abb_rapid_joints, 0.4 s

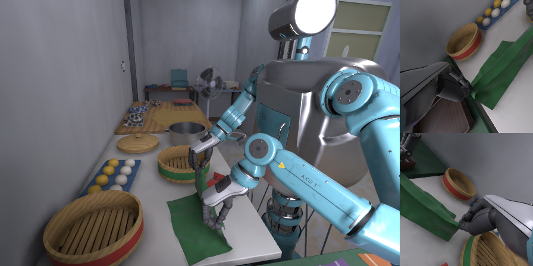R joints 38 9 -64 124 -6 -106 57, 397 10 903, 11 1 -99, 99 13 11, 0, tips 14 43 123, 21 50 125, 4 44 124. L joints 24 55 -34 139 33 -89 53, 382 238 891, -11 1 -99, -99 5 11, 0, tips 14 -49 121, 20 -54 125, 4 -49 123. Torso joints 304. Base. Camera 510 601 1274, -18 -92 -36, -98 18 3
T_ROB_R: MoveAbsJ [37.8,8.8,-64.4,123.8,-6.0,-105.7,57.0], vmax, fine, tool0;
T_ROB_R: g_MoveTo 0.0;
T_ROB_R: Set_thumb [14.4,42.8,123.5];
T_ROB_R: Set_index [20.9,50.1,125.3];
T_ROB_R: Set_middle [4.1,44.1,123.5];
T_ROB_L: MoveAbsJ [24.2,54.9,-33.7,138.8,32.8,-89.0,53.3], vmax, fine, tool0;
T_ROB_L: g_MoveTo 0.0;
T_ROB_L: Set_thumb [13.9,-48.8,121.2];
T_ROB_L: Set_index [20.3,-53.9,125.2];
T_ROB_L: Set_middle [3.8,-49.4,122.5];
Set_torso [303.8];
Set_base [0.0,0.0,0.0];

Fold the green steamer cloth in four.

T_ROB_R: MoveAbsJ [38.8,9.8,-62.6,117.5,-2.3,-97.4,54.5], vmax, fine, tool0;
T_ROB_R: Set_thumb [18.6,67.5,111.5];
T_ROB_R: Set_index [19.4,31.6,116.3];
T_ROB_R: Set_middle [5.0,38.3,120.4];
T_ROB_L: MoveAbsJ [21.8,54.1,-34.3,135.5,27.1,-84.5,54.5], vmax, fine, tool0;
T_ROB_L: Set_thumb [18.3,-65.5,113.0];
T_ROB_L: Set_index [19.6,-37.0,117.8];
T_ROB_L: Set_middle [4.3,-45.5,120.5];
Set_base [-0.1,0.0,0.0];
